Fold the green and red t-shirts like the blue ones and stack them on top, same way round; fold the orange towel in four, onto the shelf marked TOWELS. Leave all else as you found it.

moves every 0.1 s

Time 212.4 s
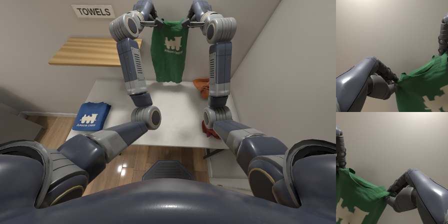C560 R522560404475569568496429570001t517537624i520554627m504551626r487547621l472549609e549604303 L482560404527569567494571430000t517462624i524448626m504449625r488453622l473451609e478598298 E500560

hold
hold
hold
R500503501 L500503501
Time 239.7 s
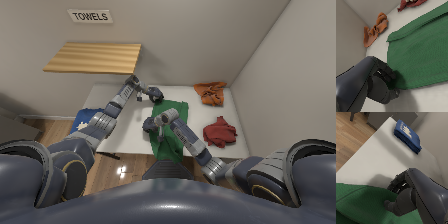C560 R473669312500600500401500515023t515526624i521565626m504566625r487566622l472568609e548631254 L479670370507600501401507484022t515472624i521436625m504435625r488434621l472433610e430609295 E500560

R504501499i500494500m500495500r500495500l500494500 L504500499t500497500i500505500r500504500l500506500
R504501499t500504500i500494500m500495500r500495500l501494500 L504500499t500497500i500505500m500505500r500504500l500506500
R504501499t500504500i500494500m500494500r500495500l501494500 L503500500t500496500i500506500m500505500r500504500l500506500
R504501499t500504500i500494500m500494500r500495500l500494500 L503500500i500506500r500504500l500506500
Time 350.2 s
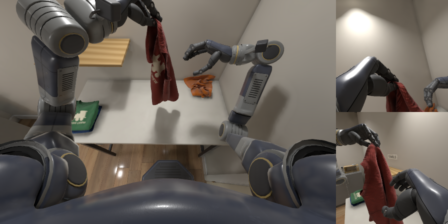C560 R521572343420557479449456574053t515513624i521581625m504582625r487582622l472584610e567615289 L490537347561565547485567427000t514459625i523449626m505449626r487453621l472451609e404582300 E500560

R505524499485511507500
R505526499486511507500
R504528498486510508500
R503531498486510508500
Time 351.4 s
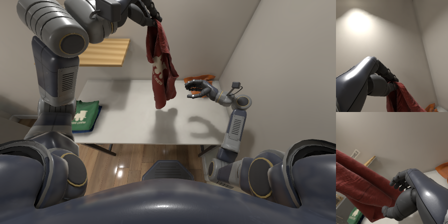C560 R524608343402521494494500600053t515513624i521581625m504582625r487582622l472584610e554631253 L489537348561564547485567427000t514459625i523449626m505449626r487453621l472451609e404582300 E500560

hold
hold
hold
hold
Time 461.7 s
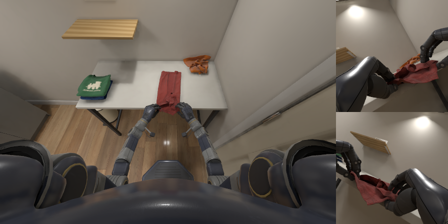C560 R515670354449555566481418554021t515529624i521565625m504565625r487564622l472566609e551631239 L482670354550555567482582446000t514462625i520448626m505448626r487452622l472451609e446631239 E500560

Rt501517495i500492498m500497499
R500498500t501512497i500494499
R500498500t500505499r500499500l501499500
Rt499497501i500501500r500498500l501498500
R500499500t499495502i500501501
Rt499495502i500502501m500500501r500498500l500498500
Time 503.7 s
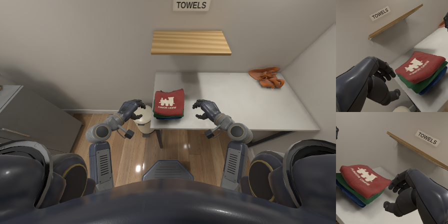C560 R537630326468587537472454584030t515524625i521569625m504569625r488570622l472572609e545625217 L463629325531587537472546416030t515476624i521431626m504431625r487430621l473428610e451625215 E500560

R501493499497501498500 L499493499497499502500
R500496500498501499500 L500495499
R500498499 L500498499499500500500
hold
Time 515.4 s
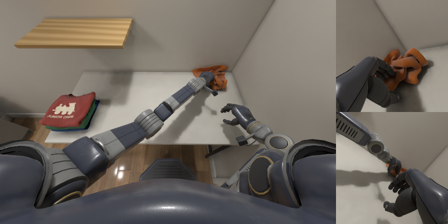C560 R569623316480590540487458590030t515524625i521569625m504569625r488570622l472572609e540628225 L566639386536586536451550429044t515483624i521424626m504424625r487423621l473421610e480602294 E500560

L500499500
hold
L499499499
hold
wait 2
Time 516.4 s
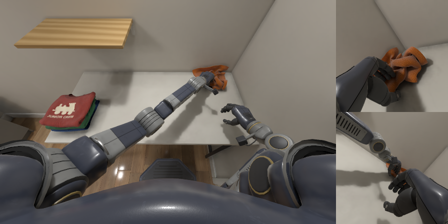C560 R569623316480590540487458590030t515524625i521569625m504569625r488570622l472572609e540628225 L566640385533589532449545427035t515478624i521429626m504428625r487428621l473424610e480600296 E500560

L498501497496500503500t500496500i500506500m500504500r500504500
L498500497496500503500i500506500m500504500r500504500l500503500
L498501497495500503500t500496500i500506500m500504500r500504500l500503500
L498501496495500503500t500496500i500506500m500504500r500504500l500503500
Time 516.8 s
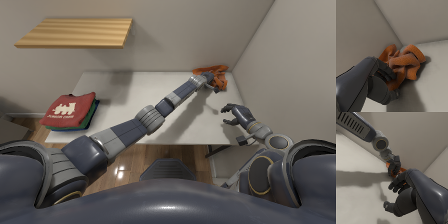C560 R569623316480590540487458590030t515524625i521569625m504569625r488570622l472572609e540628225 L565641384528592526447538424025t515474624i521436626m504433625r487432621l473427610e481597297 E500560

L498501496496500503500t500496500i500506499m500504500r500504500l500504500
L498501496496500503500t500496500i500507499m500505500r500504500l500505500
L497501497496500503500t500496500i500506500m500505500r500504500l500505500
L497501497496500503500t500496500m500505500r500504500l500506499
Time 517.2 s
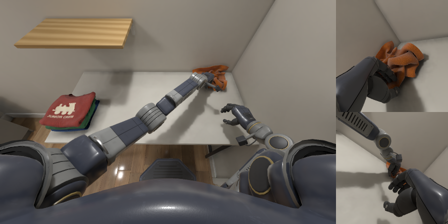C560 R569623316480590540487458590030t515524625i521569625m504569625r488570622l472572609e540628225 L565641383524595520445530422014t515469624i521443625m504438625r487437621l472433610e482595298 E500560

L497501497t500496500i500505500m500505500r500504500l500506499
L497501496t500496500i500507499m500505500r500504500l500506500
Lt500496500i500507499m500505500r500504500
L497502498t500495500i500507499m500506500r500504500l500505500
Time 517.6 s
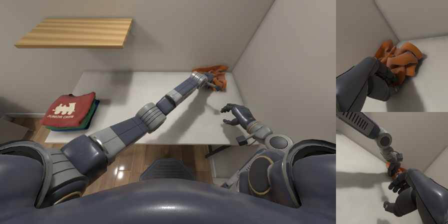C560 R569623316480590540487458590030t515524625i521569625m504569625r488570622l472572609e540628225 L564641382523596518445528421006t515466625i521448626m504442626r487442621l472439609e482595298 E500560

Lt500494500m500506500r500504500l500506500
Lt500494500m500502499r500504500l500506500
L498502498t500493500r500504500l500505500
Lt500491499r500505500l501506500
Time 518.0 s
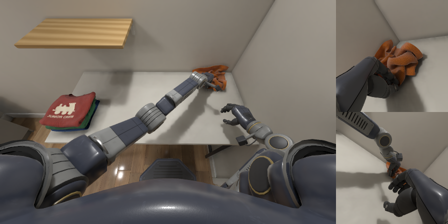C560 R569623316480590540487458590030t515524625i521569625m504569625r488570622l472572609e540628225 L564641382523596518445528422001t515463626i521452625m504442626r487447621l472446609e482596298 E500560

Lt500491499r500505500
Li500499501r500504500
Lt502486495i499504499m500506498r500503500
Lt504475489i498511495m500509496
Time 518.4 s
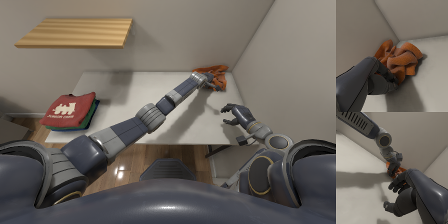C560 R569623316480590540487458590030t515524625i521569625m504569625r488570622l472572609e540628225 L564641382523596518445528421000t514458626i521451625m504441626r487452622l473451609e482596298 E500560

Lt505467485i498517492m501513495
hold
hold
L495502497499499500500
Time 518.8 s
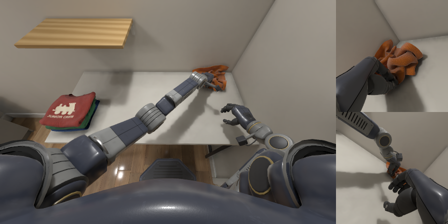C560 R569623316480590540487458590030t515524625i521569625m504569625r488570622l472572609e540628225 L564641382523596518445528421000t512456625i520452625m504441626r487452622l473451609e482596298 E500560

L492502495
L485502491499499501500
L478502487
L473502483499498501500
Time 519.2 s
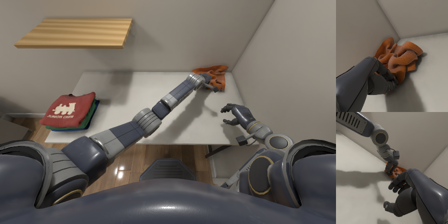C560 R569623316480590540487458590030t515524625i521569625m504569625r488570622l472572609e540628225 L560641380522596518446527421000t512456625i520452625m504441626r487452622l473451609e476603295 E500560

L470502482499497501500
L469502481499497502500
L468502482498498502500
L469503482498498501500
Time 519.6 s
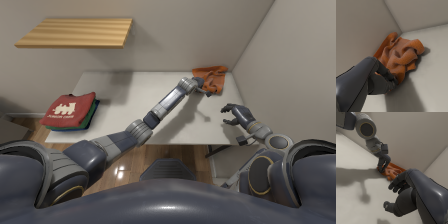C560 R569623316480590540487458590030t515524625i521569625m504569625r488570622l472572609e540628225 L546641371520596517448525418000t512456625i520452625m504441626r487452622l473451609e467614288 E500560

L469503482498497501500
L468502481498497502500
L468502482
L468503482499498501500
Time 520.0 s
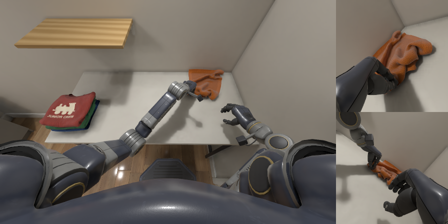C560 R569623316480590540487458590030t515524625i521569625m504569625r488570622l472572609e540628225 L535641365518597517451524416000t512456625i520452625m504441626r487452622l473451609e459621280 E500560

L468503482499497501500
L468502482498497502500
L468502483
L468503483498498501500
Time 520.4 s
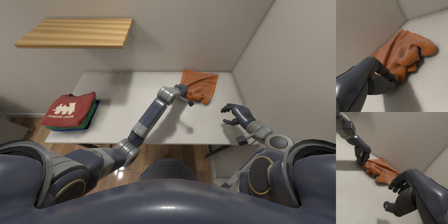C560 R569623316480590540487458590030t515524625i521569625m504569625r488570622l472572609e540628226 L521641357516597516453522415000t512456625i520452625m504441626r487452622l473451609e453626271 E500560

L468503482498498501500
L468502482498498501500
L468502483499498501500
L468503483499498502500
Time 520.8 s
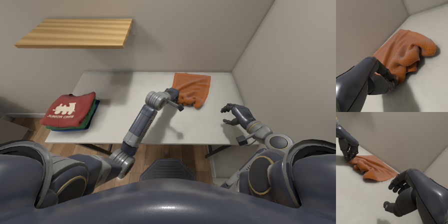C560 R569623316480590540487458590030t515524625i521569625m504569625r488570622l472572609e540628226 L508641349515598516455521413000t512456625i520452625m504441626r487452622l473451609e449630260 E500560

L468503483498498502500
L468502483498498501500
L469502483498498501500
L471503485499498501500
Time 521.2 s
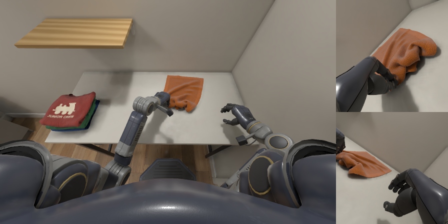C560 R569623316480590540487458590030t515524625i521569625m504569625r488570622l472572609e540628226 L495641342513598514457519412000t512456625i520452625m504441626r487452622l473451609e446631250 E500560

L475503487499498501500
L481502490
L488502494
L493503497
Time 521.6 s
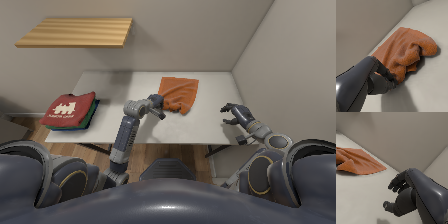C560 R569623316480590540487458590030t515524625i521569625m504569625r488570622l472572609e540628226 L487641338513598514458518411000t512456625i520452625m504441626r487452622l473451609e445631244 E500560

hold
hold
hold
R497499501499499499500t500505499i500496500m500495500r500495500l500495500
R493499503498499499500
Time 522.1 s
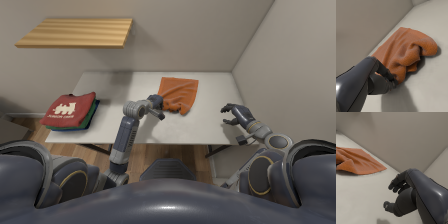C560 R569623316480590539487458590029t515524625i521569625m504569625r488569622l472571609e541628226 L487641338512598514458518411000t512456625i520452625m504441626r487452622l473451609e445631244 E500560

R487499506497499498500t500505500i500495500
R482500508496498497500t501507498i500498499m500499499
R478500510494498497500t500501500i500499500m500499500
R476500512493498497500t500506498i500497499m500498499
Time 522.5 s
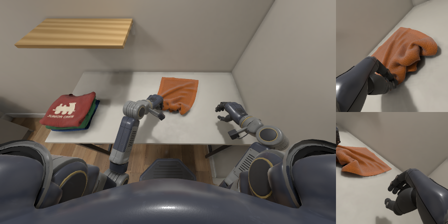C560 R562624320483593532483465592017t516532623i521564625m504565625r488565622l472567609e543628227 L487641338512598514458518411000t512456625i520452625m504441626r487452622l473451609e445631244 E500560

R475501513493497497500t501511497i500493499m500496499
R476502513494497496500t500497501i500501501m500501501
R476502513494497496500t500494502i500503501m500502501
R476503514493497496500
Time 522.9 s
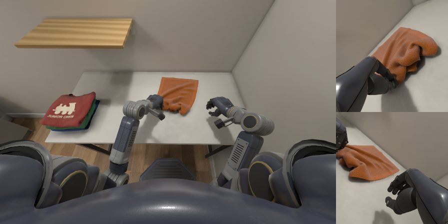C560 R551625325487597522477475594016t515532624i521563625m504564625r488565622l472567609e548630234 L487641338512598514458518411000t512456625i520452625m504441626r487452622l473451609e445631244 E500560

R475504515494498496500
R475505515494498496500
R475507516495498496500
R475509516495498496500
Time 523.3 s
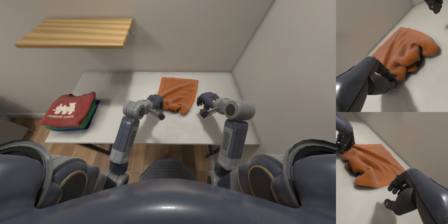C560 R541628332492599512473486595020t515529624i521565625m504565625r488565622l472567609e551631244 L487641338512598514458518411000t512456625i520452625m504441626r487452622l473451609e445631244 E500560

R476510515495498496500
R479512513495497496500
R484514509496498497500
R488516505497499498500
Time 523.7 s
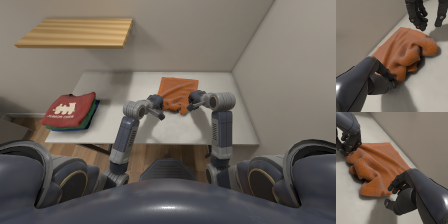C560 R532633337498600504469495595020t515529624i521565625m504565625r488565622l472567609e551631251 L487641338512598514458518411000t512456625i520452625m504441626r487452622l473451609e445631244 E500560

R492518503
R495520501
R497515500
R498509499
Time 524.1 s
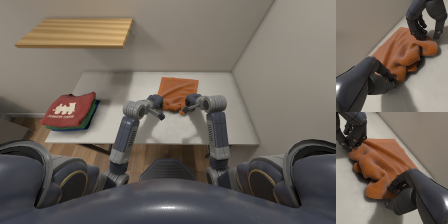C560 R530640338499600503469497595020t515529624i521565625m504565625r488565622l472567609e551631248 L487641338512598514458518411000t512456625i520452625m504441626r487452622l473451609e445631244 E500560

R499504499
hold
hold
Ri501500500 L498502499
R501501500 L497502498
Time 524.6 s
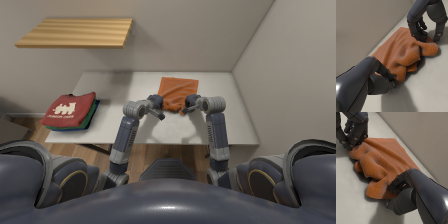C560 R530642338498600504469496595020t515529624i521565625m504565625r488565622l472567609e551631247 L487641338512598514458518411000t512456625i520452625m504441626r487452622l473451609e445631244 E500560

L495502498499499501500
R502501499500499500500 L493502497
R503501499 L492502497499498500500
R503501499500499499500 L491502496499498500500
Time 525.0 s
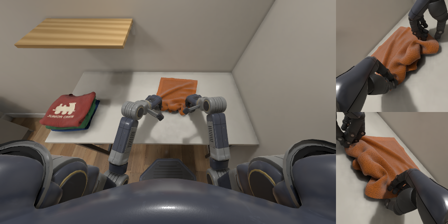C560 R530642338498600504468496595020t515529624i521564625m504564625r488565622l472567609e552631247 L485641337512598514459517410000t512456625i520452625m504441626r487452622l473451609e445631243 E500560

R504501498500499499500 L491502496499498501500
R504501498499499500500i499500500m500499500 L491503496499498501500
R504501498499499500500 L491502496499498501500
R505501498500499500500 L491502496499498501500
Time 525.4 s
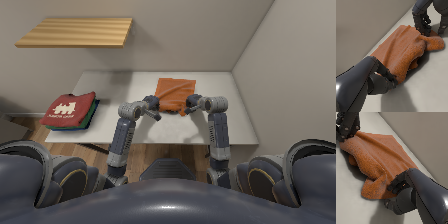C560 R532642338499600503466496594020t515529624i521564625m504564625r488565622l472567609e551631247 L482641336511599513461516409000t512456625i520452625m504441626r487452622l473451609e445631241 E500560

R505501497500499500500 L491503496499498501500
R506501497500499500500 L491503495499497501500
R506501497 L490502495
R507501497499499499500 L490502495499498501500
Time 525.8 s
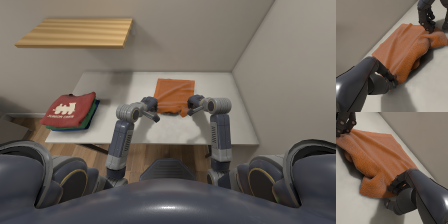C560 R534642337498600504465496594020t515529624i521564625m504564625r488565622l472567609e551631246 L479641334510599513463516408000t512456625i520453625m504441626r487452622l473451609e445631238 E500560

R507501497499498499500 L490503496499498501500
R507501497 L490503496499497501500
R507501496 L490502495
R506501496500500500500i500499501m499500501 L492502495499498501500
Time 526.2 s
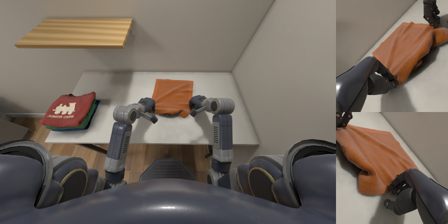C560 R536642336498600503463496593020t515529624i521565625m504564625r488565622l472567609e551631245 L475641333509599513465515408000t512456625i520453625m504441626r487452622l473451609e445631236 E500560

R504501497i500498500 L493503497
R504501498i500497500m500501500 L494503498
Ri500496499
hold
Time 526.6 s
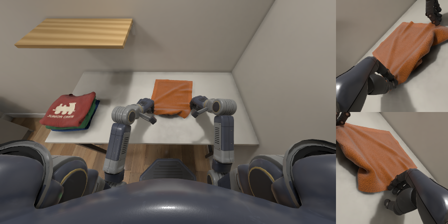C560 R537642335498600504462496593021t515529624i522567626m504564625r488565622l472567609e551631245 L475641332508599513465515407000t512456625i520453625m504441626r487452622l473451609e445631235 E500560

R501501499499500499500i499495499
hold
Ri499495499
Ri500500499 L498502499
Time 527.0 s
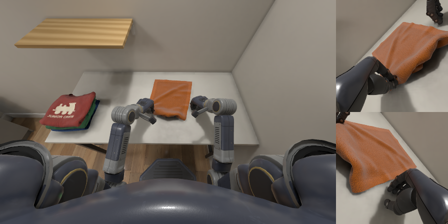C560 R538642335499600503462497593019t515529624i521562625m504565625r488565622l472567609e551631245 L474641332508599513466515407000t511456625i520453625m504441626r487452622l473451609e445631235 E500560

Ri500502500
Rt499500500 L499502499499499500500
hold
Ri500501500 L498501499
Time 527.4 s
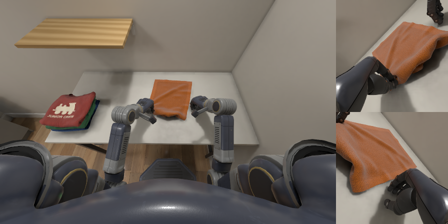C560 R538642335499600503462497593019t515529624i521564625m504565625r488565622l472567609e551631245 L474641332508599512466514407000t511456625i520453625m504441626r487452622l473451609e445631236 E500560

R500500500 L498499499
L498494499
L498488499
L498484499
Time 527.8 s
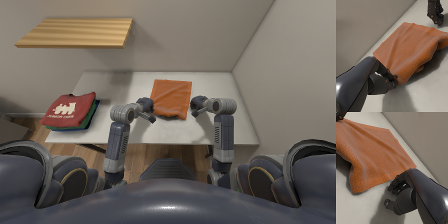C560 R538642335499600503462497593020t515529624i521564625m504565625r488565622l472567609e551631245 L474639331508599512466514407000t511456625i520453625m504441627r487452622l473451609e446631237 E500560

L498483498501499499500
L497483498502499498500
L497483498503499498500
L497483497503499498500
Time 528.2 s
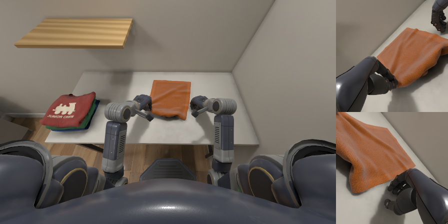C560 R538642335499600503462497593020t515529624i521564625m504565625r488565622l472567609e551631245 L473631331510598514468517407000t511456625i520453625m504441627r487452622l473451609e446631239 E500560

L496484497502499497500
L497487498502499498500
L498491498501499499500
L499495498
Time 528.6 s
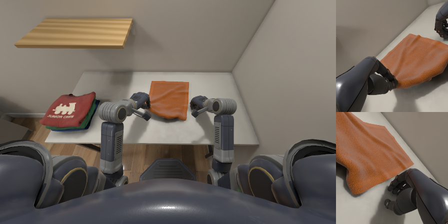C560 R538642335499600503462497593020t515529624i521564625m504565625r488565622l472567609e551631245 L471626330512598517470520407000t511456625i520453625m504441627r487452622l473451609e446631240 E500560

hold
hold
hold
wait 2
L501500499
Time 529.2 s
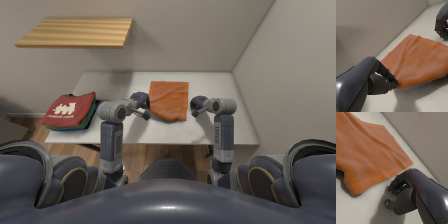C560 R538642335499600503462497593020t515529624i521564625m504565625r488565622l472567609e551631245 L471626330512598517470520407000t511456625i520453625m504441627r487452622l473451609e446631240 E500560

hold
hold
Rt500499500i500501500r500501500l500501500
R500498498t500491500i500508500m500507500r500507500l500508500
R499496498501499500500t500490499
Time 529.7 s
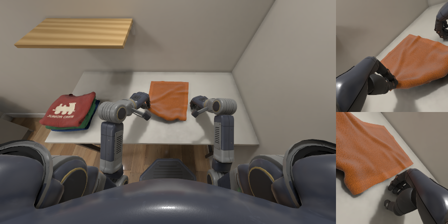C560 R538642335499600503462497593027t515525624i521568625m504568625r488569622l472571609e551631245 L472626330512598517470520407000t511456625i520453625m504441627r487452622l473451609e446631240 E500560

R499492497501498500500t500493500i500506500
R498488495501498500500t500498500r500502500 L500500499501500500500
R497486495501498501500
R495488494501497501500t500501500
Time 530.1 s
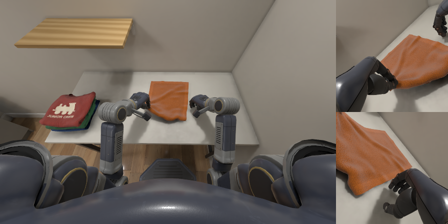C560 R537637333498600504459495591035t515521624i521572625m504572625r488572622l472575609e551631246 L472626330512598518470521407000t511456625i520453625m504441627r487452622l473451609e446631240 E500560

R494491494501496500500
R491494493500496500500
R488495493500497500500
R486496493500497500500
